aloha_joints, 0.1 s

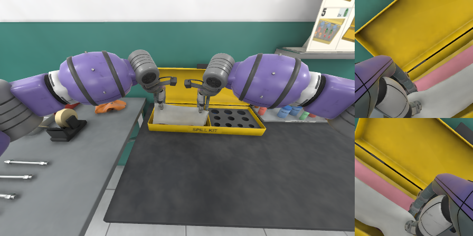R joints 125 34 -88 94 -122 76 -114, 633 -104 123, 1 0 -100, 100 -6 1, 4, tips 16 39 123, 21 57 125, 4 60 125, -13 54 122. L joints 124 30 -85 89 -121 74 -121, 644 70 130, 2 0 -100, -100 6 -2, 2, tips 16 -43 122, 21 -60 125, 4 -58 125, -13 -55 121. Torso joints 343. Base. Head 0 38. Camera 196 0 415, 79 0 -62, 0 -100 0
[2.160, 0.523, -1.490, 1.558, -2.111, 1.296, -2.110, 0.02, 0.016, -0.043, 0.122, 0.021, -0.060, 0.125, 0.004, -0.058, 0.125, -0.013, -0.055, 0.121, 2.181, 0.601, -1.541, 1.638, -2.125, 1.334, -1.984, 0.04, 0.016, 0.039, 0.123, 0.021, 0.057, 0.125, 0.004, 0.060, 0.125, -0.013, 0.054, 0.122, 0.343, 0.000, 0.000, 0.000, -0.002, 0.663]

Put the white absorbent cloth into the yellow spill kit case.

[2.148, 0.519, -1.496, 1.546, -2.122, 1.281, -2.110, 0.00, 0.018, -0.055, 0.117, 0.020, -0.050, 0.121, 0.004, -0.054, 0.123, -0.013, -0.055, 0.121, 2.169, 0.598, -1.546, 1.631, -2.137, 1.321, -1.981, 0.00, 0.017, 0.054, 0.117, 0.021, 0.047, 0.121, 0.004, 0.055, 0.123, -0.013, 0.054, 0.122, 0.343, 0.000, 0.000, 0.000, -0.002, 0.663]
